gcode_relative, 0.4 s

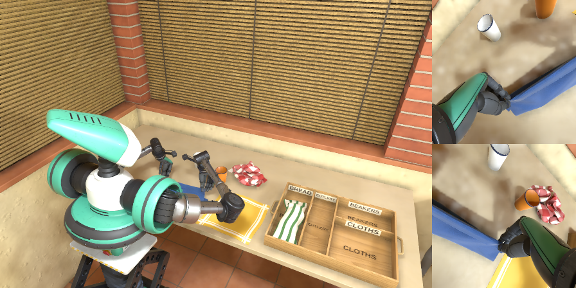R 493 -118 875, -37 0 -93, 93 0 -37, 0, tips 14 39 125, 21 51 126, 4 50 126, -12 47 122, -28 49 109. L 490 117 875, -38 -1 -93, -93 -1 38, 0, tips 15 -37 125, 22 -50 125, 4 -49 125, -12 -47 122, -27 -49 110. Base. Camera -548 -716 1915, 76 38 -54, 44 -90 -1

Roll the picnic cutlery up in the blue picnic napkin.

T1 G91 G1 X15.7 Y-0.1 Z-14.0 A0.1 B3.1 C0.0 S0.0
T2 G91 G1 X16.0 Y0.8 Z-14.5 A-0.1 B3.3 C-0.1 S0.0
